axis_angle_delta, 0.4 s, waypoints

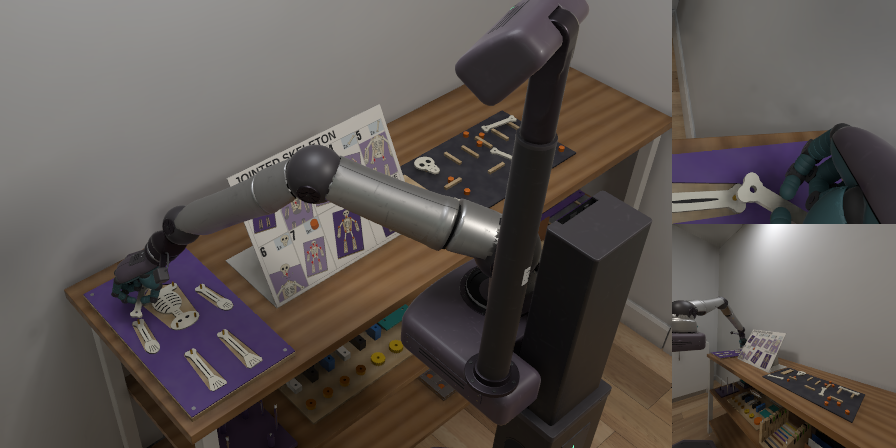R 635 436 46, 0 0 -100, 67 74 0, 2, tips 18 34 107, 19 57 108, 6 46 62, -10 43 56, -22 42 51. Base. Camera -570 926 1364, 57 -49 -66, -65 -76 0

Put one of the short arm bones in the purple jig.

position: -0.2 0.1 -0.4; rotation: 0.26 0.95 0.17 3.0; gripper: 0.0; thumb: 0.0 0.6 -0.3; index: 0.1 -0.5 -0.3; middle: 0.0 0.0 0.0; ring: 0.0 0.0 0.0; little: 0.1 -0.1 0.0
base: 0.0 0.0 0.0
